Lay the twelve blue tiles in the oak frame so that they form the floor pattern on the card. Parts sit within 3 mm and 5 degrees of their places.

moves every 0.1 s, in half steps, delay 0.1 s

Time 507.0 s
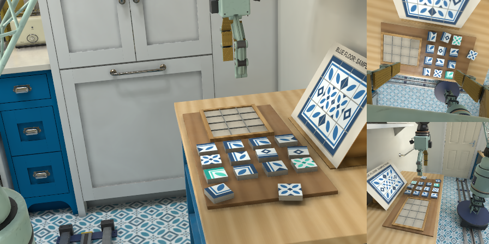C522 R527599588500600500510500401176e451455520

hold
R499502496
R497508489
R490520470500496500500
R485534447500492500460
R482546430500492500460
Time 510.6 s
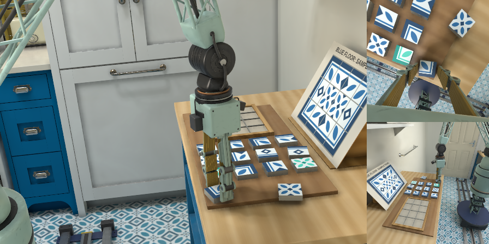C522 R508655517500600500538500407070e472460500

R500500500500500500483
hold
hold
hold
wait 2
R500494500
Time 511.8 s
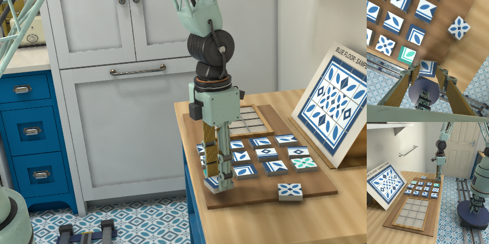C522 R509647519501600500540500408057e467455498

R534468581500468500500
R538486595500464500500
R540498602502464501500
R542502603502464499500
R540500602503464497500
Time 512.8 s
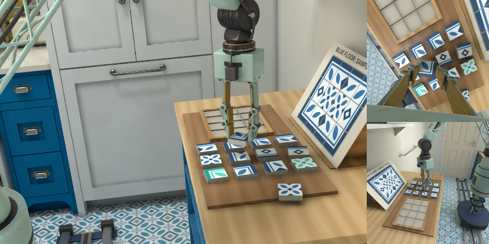C522 R530641571499600498588500452057e468468523

R540500602505464497500
R543502601505464497500
R541502600505464497500
R541502600505466497500
R537506591505466497500
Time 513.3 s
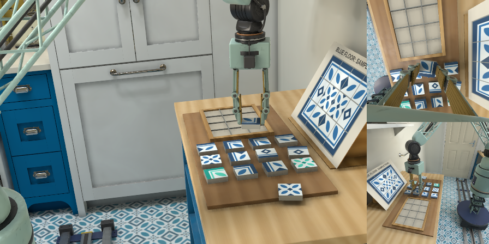C522 R541641599499600498599501485057e472482537

R531514578505468497500
R523520557505474497500
R515524534503484497500
R508522515505492497500
R503516505
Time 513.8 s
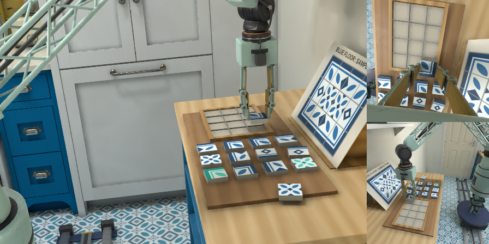C522 R548645615499600499600501509057e476496548

R500508500502500499500
hold
hold
hold
R498510499
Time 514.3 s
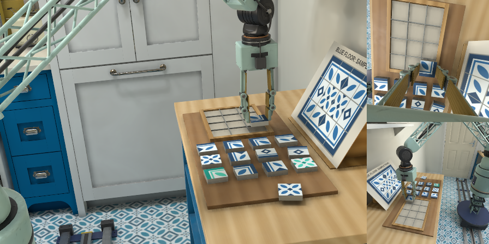C522 R548647615500600500600500509057e477496548

R498518499
R500524500
R500522500
R502518501
R500512500
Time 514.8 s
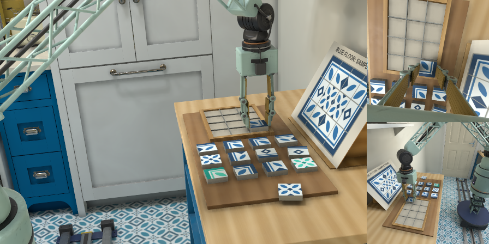C522 R548653615500600500600500509057e478499549

R500506500
hold
hold
R500502500500500500512
hold
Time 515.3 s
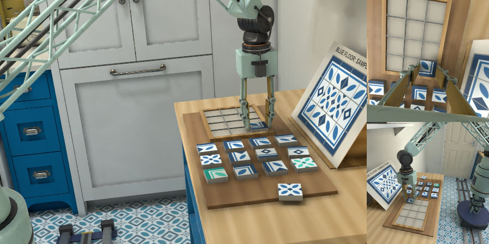C522 R548653615500600500600500509057e478500549

hold
hold
hold
hold
R500494500
R500484500
